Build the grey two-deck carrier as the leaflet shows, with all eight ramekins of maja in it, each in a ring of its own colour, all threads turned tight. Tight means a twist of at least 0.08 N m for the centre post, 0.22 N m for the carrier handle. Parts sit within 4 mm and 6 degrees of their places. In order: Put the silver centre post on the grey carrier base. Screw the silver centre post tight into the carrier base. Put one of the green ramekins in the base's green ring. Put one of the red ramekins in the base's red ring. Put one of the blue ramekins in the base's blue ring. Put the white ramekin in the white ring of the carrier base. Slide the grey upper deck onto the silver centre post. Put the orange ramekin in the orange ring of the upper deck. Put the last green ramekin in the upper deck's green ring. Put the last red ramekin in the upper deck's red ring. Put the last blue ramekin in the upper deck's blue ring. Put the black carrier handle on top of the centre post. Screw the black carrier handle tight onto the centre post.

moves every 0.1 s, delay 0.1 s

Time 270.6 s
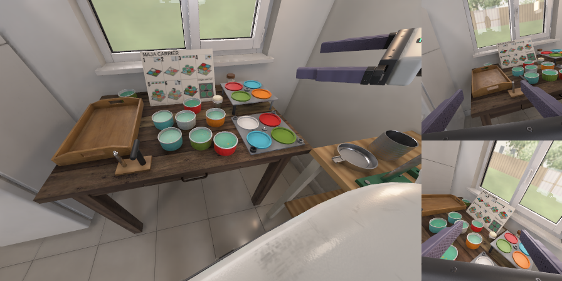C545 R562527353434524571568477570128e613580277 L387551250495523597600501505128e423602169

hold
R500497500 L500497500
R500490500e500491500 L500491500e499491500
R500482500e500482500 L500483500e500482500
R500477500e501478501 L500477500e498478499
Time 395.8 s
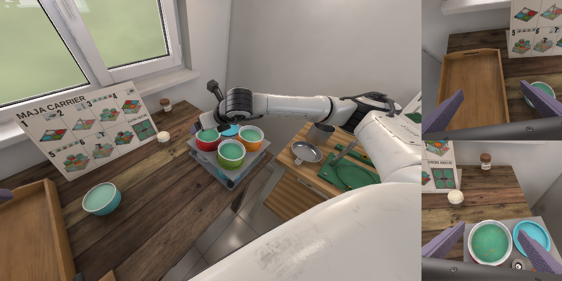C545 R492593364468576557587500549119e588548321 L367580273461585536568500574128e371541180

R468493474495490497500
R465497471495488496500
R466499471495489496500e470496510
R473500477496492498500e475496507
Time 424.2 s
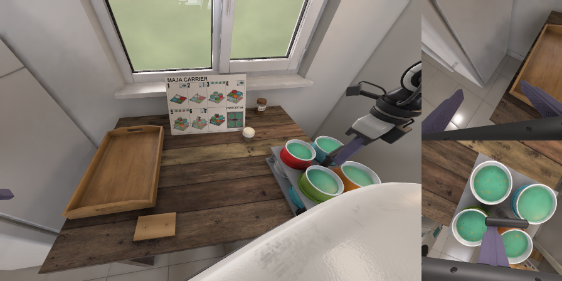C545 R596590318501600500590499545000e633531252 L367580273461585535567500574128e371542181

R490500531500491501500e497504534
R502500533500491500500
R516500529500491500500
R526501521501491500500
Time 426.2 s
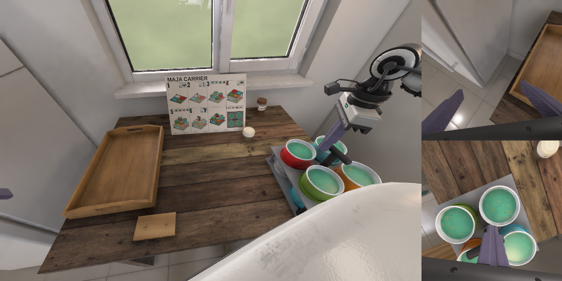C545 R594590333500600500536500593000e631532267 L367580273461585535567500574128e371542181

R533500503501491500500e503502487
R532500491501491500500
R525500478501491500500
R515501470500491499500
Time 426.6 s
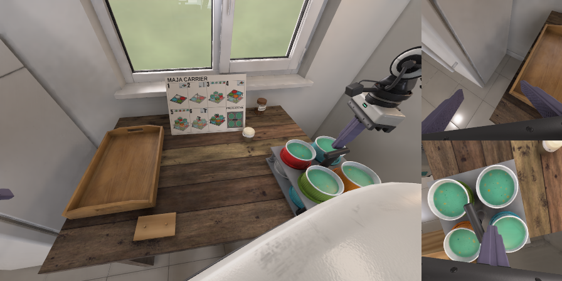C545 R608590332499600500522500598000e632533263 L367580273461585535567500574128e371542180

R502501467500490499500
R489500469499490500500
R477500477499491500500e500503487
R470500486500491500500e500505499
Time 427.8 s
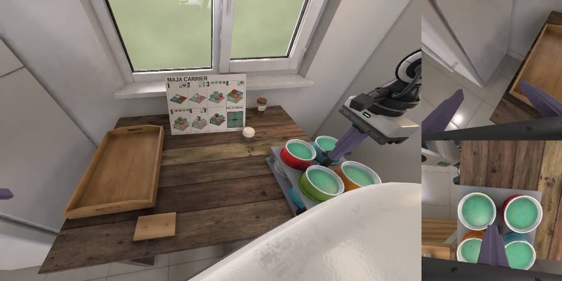C545 R593586320500600500492500600000e633532257 L367580273461585535567500574128e371542181

R500493499500500500540
R500498500500500500540
R500500500500500500529
hold
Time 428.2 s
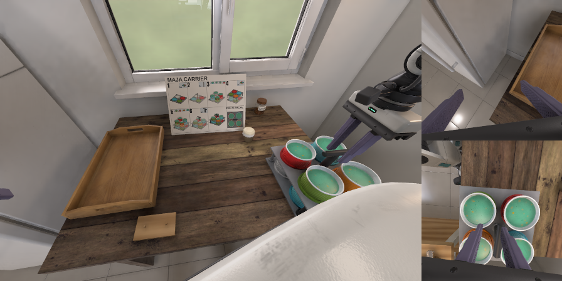C545 R593583319500600500493500600049e633532257 L367580273461585535567500574128e371542181

hold
hold
R508500507
R516501514500499500500
R518506515499498501500
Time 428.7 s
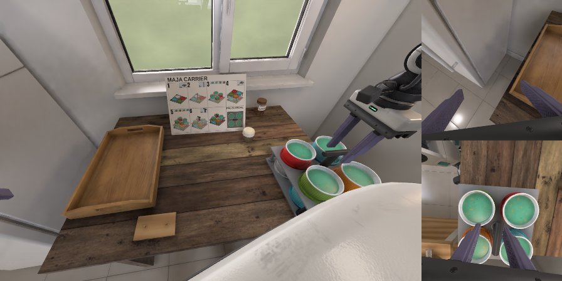C545 R596583322500600500492500600050e633532258 L367580273461585535567500574128e371542181

R515511513
R509519508e500502501
R503525503e501503496
R500523500
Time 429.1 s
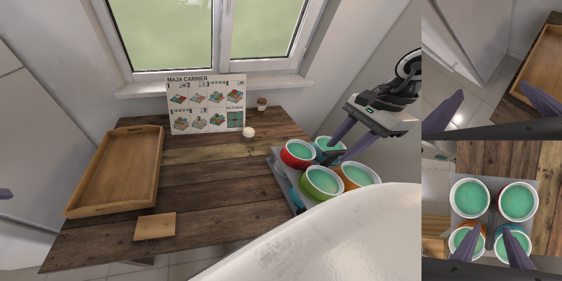C545 R601590326499600499491501600050e633532259 L367580273461585535567500574128e371542181

R500518499
R500510499
hold
hold
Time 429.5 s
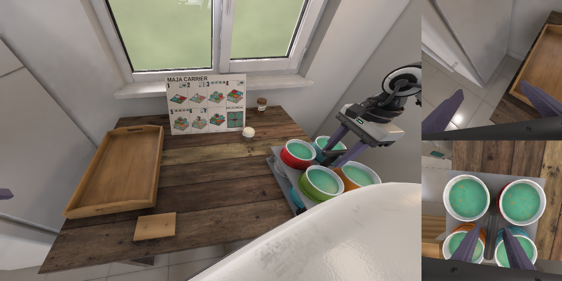C545 R601597326500600500491500600050e633532258 L367580273461585535567500574128e371542181

R500500500500500500462
hold
hold
hold
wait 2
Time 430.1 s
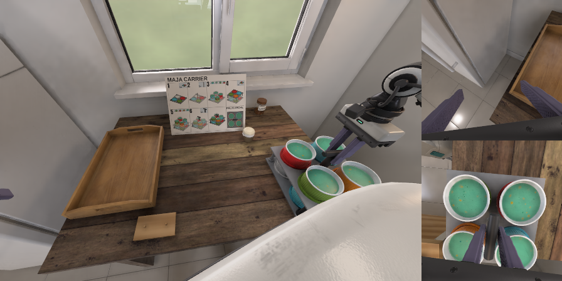C545 R601597326500600499491500600023e633532258 L367580273461585535567500574128e371542181

hold
hold
R500500501500523500500
R500500501500546500500e500499500
R500500501500553500500
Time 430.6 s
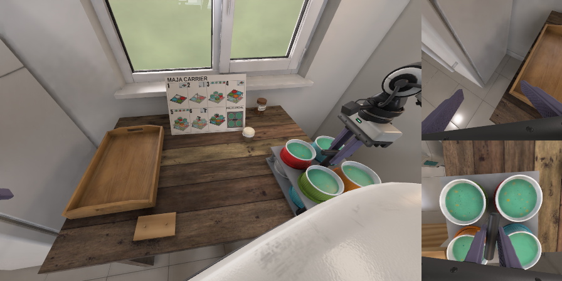C545 R601597326499600500515500599023e633532258 L367580273461585535567500574128e371542181

R500500501500553499500e500500501
R500500501500554499500
R500500501500554500500
R500500501500554500500e500501501
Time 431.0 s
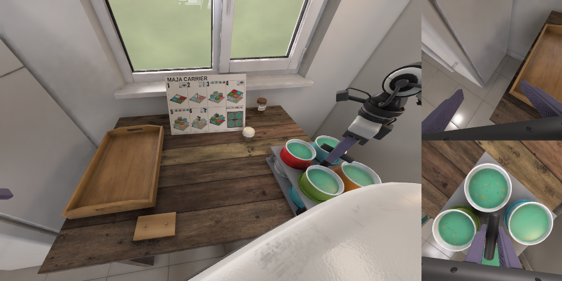C545 R601596326500600500583500556023e633531258 L367580273461585535567500574128e371542181

R500500501500555500500
R500500500499555500500
R500500500499555500500e500500501
R500500500499555500500
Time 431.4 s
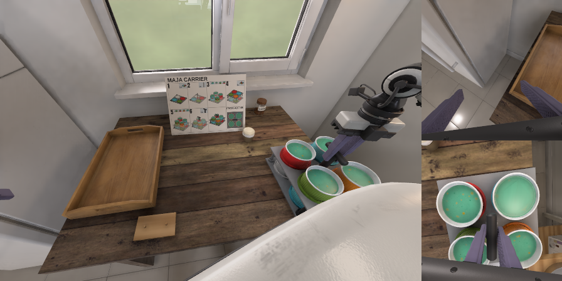C545 R601597326500600500597500478023e633531258 L367580273461585535567500574128e371542181

R500500500499555500500
R500500500500555500500e500499500
R500500500500555500500
R499500501500551500500
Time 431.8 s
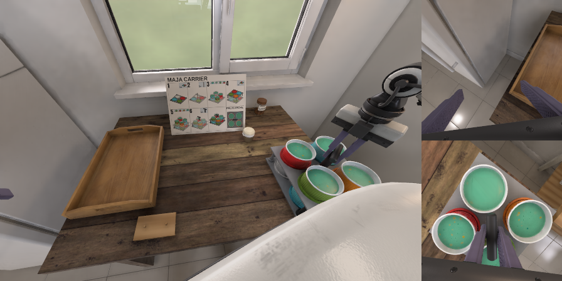C545 R601597326500600500550500414023e633531257 L367580273461585535567500574128e371542181

R499500501500545500500e500501501
R499500501500536500500
R499500501500528500500
R499500501500517500500
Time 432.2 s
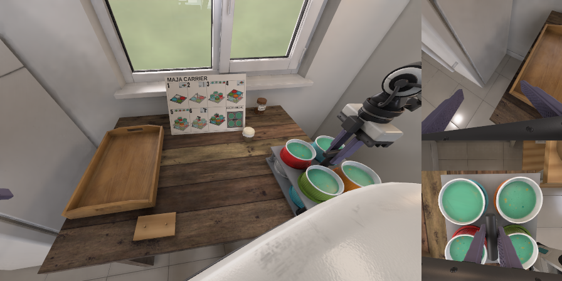C545 R601596326500600500494500400026e632530258 L367580273461585535567500574128e371542181

R500500501500508500500
hold
hold
R500500501500504500522
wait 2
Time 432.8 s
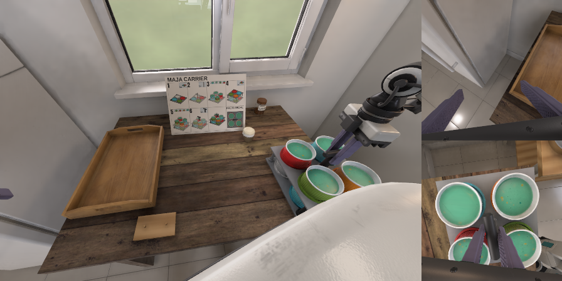C545 R601596326500600500486500401028e632530258 L367580273461585535567500574128e371542181

hold
hold
hold
hold
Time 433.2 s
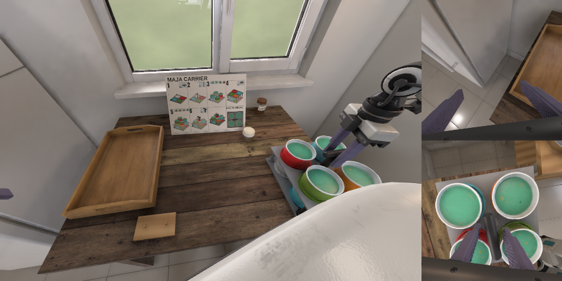C545 R601596326500600500484500401050e632530258 L367580273461585535567500574128e371542181

hold
R500489500
R500478500
R500472500
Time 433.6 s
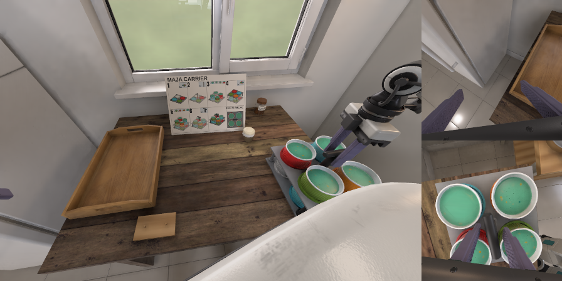C545 R601594326500600500483500401050e632530258 L367580273461585535567500574128e371542181

R499471501500498500500e500503505
R496473504502492499500e500505507
R492476509505484497540
R488478514509473494540
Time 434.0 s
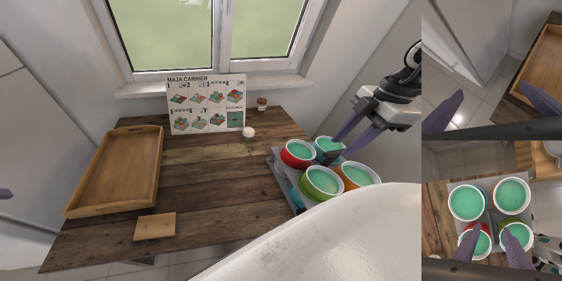C545 R600582327500600502489502401050e632531260 L367580273461585535567500574128e371542181

R485479518511464492540
R483479520512460490540
R482480521512459487540
R482480520511460485540e498505515
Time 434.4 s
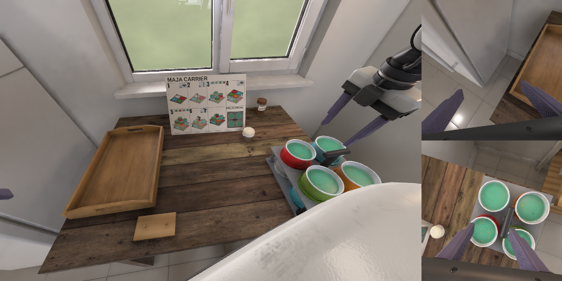C545 R594572334507598520540515409088e632531264 L367580273461585535567500574128e371542181

R482479520510461484500
R482480520510463483500
R483481519509467483500
R485484515506477487500
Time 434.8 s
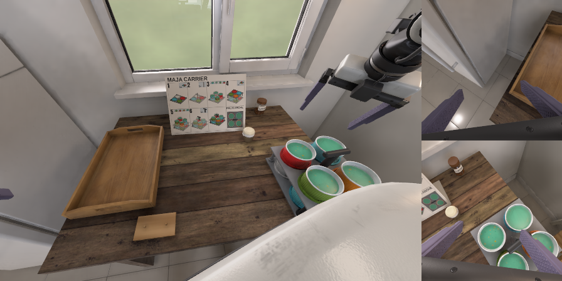C545 R586563343512590541587511452128e630532271 L367580273461585535567500574128e371542181

R487487512503487493500
R493493507502494497500
R498498502
hold
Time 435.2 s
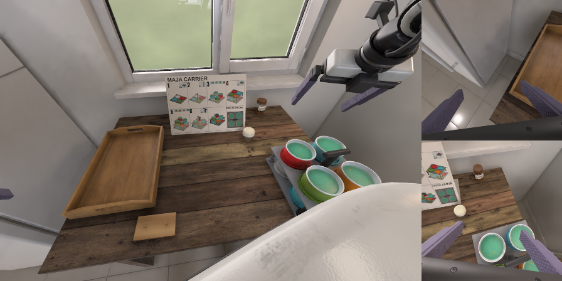C545 R580557348513585550597500475128e629532278 L367580273461585535567500574128e371542180

hold
hold
hold
hold
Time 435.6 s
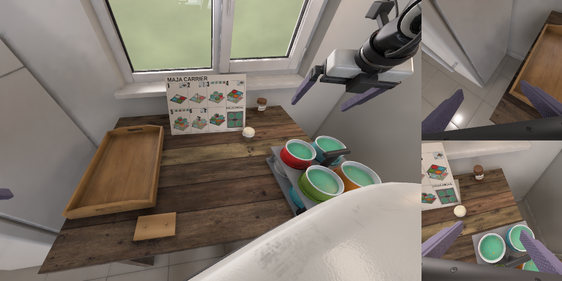C545 R580557348513585551597500475128e629532277 L367580273461585535567500574128e371542181

hold
hold
hold
hold
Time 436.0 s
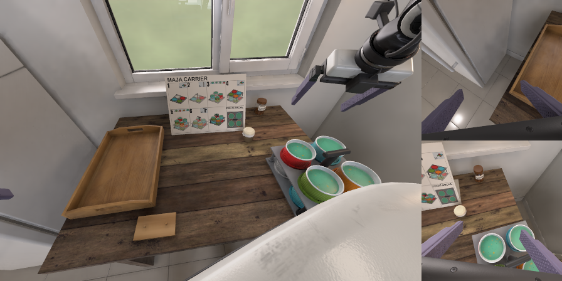C545 R580557348513585551597500475128e629532277 L367580273461585535567500574128e371542181

done
